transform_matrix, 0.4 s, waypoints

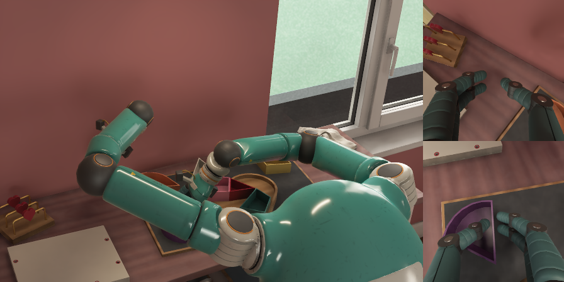R 447 201 42, 18 53 -83, 96 -27 3, 10, tips 0 -14 145, 12 13 146, -12 13 146. L 636 342 123, 38 35 -86, 50 -86 -13, 22, tips 0 20 145, 12 -19 147, -12 -19 147. Base. Camera -900 895 1211, 74 -43 -52, -48 -87 5
right matrix: 0.205 0.963 0.177 0.447 0.805 -0.269 0.529 0.201 0.557 0.034 -0.830 0.042; gripper: 0.010; thumb: 0.000 -0.014 0.145; index: 0.012 0.013 0.146; middle: -0.012 0.013 0.146
left matrix: 0.780 0.498 0.379 0.636 0.380 -0.858 0.347 0.342 0.498 -0.127 -0.858 0.123; gripper: 0.022; thumb: 0.000 0.020 0.145; index: 0.012 -0.019 0.147; middle: -0.012 -0.019 0.147
base: 0.000 0.000 0.000

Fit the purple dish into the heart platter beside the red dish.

right matrix: 0.205 0.963 0.177 0.447 0.805 -0.269 0.529 0.201 0.557 0.034 -0.830 0.041; gripper: 0.001; thumb: 0.000 -0.008 0.145; index: 0.012 0.006 0.147; middle: -0.012 0.007 0.146
left middle: -0.012 -0.019 0.146
